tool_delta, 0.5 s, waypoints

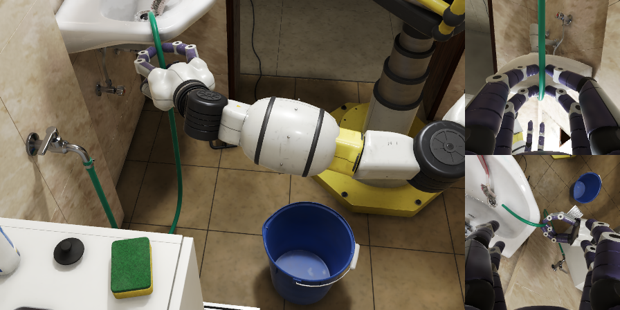R -165 548 1036, 0 100 0, 57 0 -82, 202, tips 29 -117 235, 29 116 235, -29 116 235, -29 -116 235. L -196 801 985, -39 29 87, -91 0 -40, 12, tips 30 18 235, 29 -20 235, -29 -20 235, -29 19 235. Camera 1559, -1 77 64, 100 1 0

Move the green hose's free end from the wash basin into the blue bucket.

R500500500 L428505321495496499488t500466482i500548474m500548475r500453475
